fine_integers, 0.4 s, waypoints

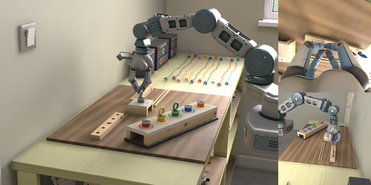R 666 -236 73, 6 -6 -100, -48 -88 3, 13, tips 0 -15 158, 16 0 158, 0 17 158, -17 0 158. Base. Camera 112 1625 614, 27 -92 -28, -96 -29 3
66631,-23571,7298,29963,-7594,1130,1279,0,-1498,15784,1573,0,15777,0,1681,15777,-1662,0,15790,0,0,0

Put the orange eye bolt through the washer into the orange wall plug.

66626,-23565,7626,29962,-7595,1130,0,0,-627,15322,489,0,15158,0,409,15099,-367,0,15123,8,1,0
